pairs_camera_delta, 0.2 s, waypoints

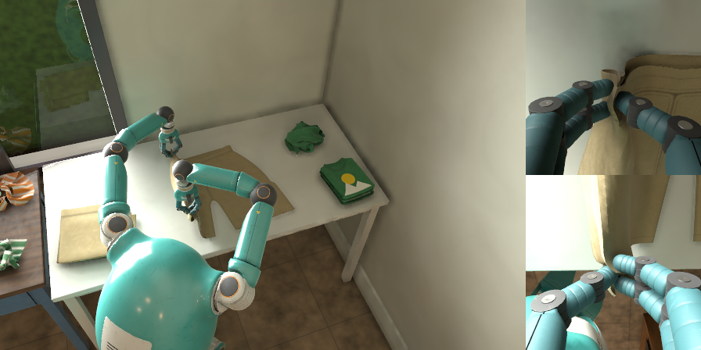R -286 136 1731, -3 65 76, 92 -27 27, 0, tips 0 -5 145, 12 8 145, -12 8 146. L -421 -102 2064, -4 66 75, 92 -27 28, 0, tips 0 10 145, 12 -7 146, -12 -8 146. Base. Camera 1608, 4 -65 -76

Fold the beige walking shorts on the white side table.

R: position x=+11 y=-7 z=-3 rotation rx=+0.0 ry=+0.1 rz=-0.1 thumb thumb_x=+0 thumb_y=+26 thumb_z=-17 index index_x=+0 index_y=-18 index_z=-9 middle middle_x=+0 middle_y=-21 middle_z=-11 | L: position x=+4 y=-3 z=-1 rotation rx=+0.0 ry=+0.0 rz=+0.1 grip=-1 thumb thumb_x=+0 thumb_y=-26 thumb_z=-15 index index_x=+0 index_y=+22 index_z=-12 middle middle_x=+0 middle_y=+19 middle_z=-10 | base forward=+0 left=+0 turn_left=+0.0
